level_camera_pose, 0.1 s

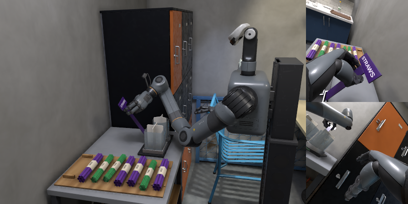R 285 601 1513, -75 62 24, -59 -78 20, 96, tips 17 -13 122, 29 106 123, 6 107 125, -18 107 121. L -148 443 1299, -79 57 22, 14 -18 97, 26, tips 17 -24 124, 25 -66 125, 6 -67 125, -13 -42 57. Base. Camera 663, -1 30 95, 100 4 0
R571650628425562524441422520096t500500500i500500500m500500500r500500500 L463611575421557522514482597026t500500500i500500500m500500500r500500500 B500500500

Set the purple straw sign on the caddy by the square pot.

L464612575421558521513482597011t501489498i499506498m500504499r500501500
